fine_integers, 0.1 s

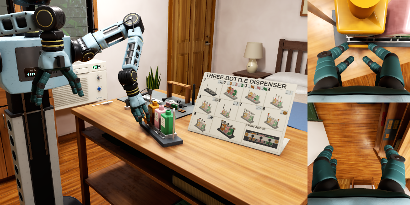R 556 -126 308, 0 0 -100, 0 100 0, 112, tips 19 -66 131, 19 66 131, -19 66 131, -19 -66 131. L 384 349 59, 13 27 -95, 95 -31 4, 40, tips 19 27 131, 19 -29 131, -19 -19 130, -19 18 129. Base. Camera 1345 -464 548, -70 65 -31, 68 74 1
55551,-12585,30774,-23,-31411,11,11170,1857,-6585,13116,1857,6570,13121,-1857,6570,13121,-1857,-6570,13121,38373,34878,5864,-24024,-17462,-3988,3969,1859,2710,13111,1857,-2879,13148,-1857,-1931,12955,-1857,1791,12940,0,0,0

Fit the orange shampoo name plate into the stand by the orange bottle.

55545,-12562,30779,-23,-31422,8,11170,1857,-6583,13117,1857,6567,13123,-1857,6567,13123,-1857,-6567,13123,38580,35594,5683,-24144,-17576,-4266,2507,1859,2319,13068,1857,-2078,12999,-1857,-2206,13014,-1857,2064,12999,1,3,-1
